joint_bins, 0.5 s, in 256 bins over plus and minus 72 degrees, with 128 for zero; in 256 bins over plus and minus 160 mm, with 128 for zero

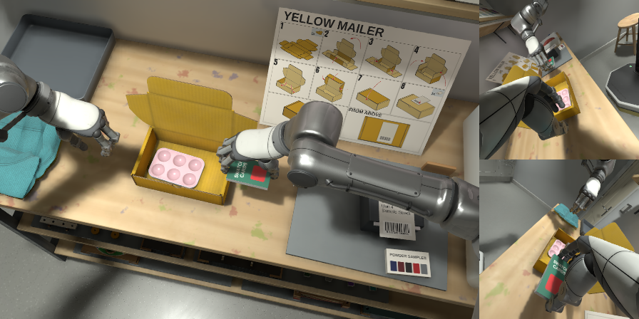R joints 63 37 -71 111 73 -53 -5, 544 46 134, 0 -1 -100, 4 100 -1, 86, tips 10 -1 134, 25 101 136, 6 102 135, -11 102 131. L joints 21 75 -21 114 105 -69 -50, 510 374 169, 0 0 -100, -17 99 0, 29, tips 15 -28 134, 26 -73 136, 7 -73 135, -10 -44 71. Torso joints 803. Base. Camera 166 0 969, 43 8 -90, 22 -98 2

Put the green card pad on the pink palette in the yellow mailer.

134 100 124 102 124 129 129 177 128 128 128 128 128 128 128 128 128 128 128 128 128 128 128 128 128 128 128 71 128 128 128 128 128 128 128 128 128 128 128 128 128 128 128 128
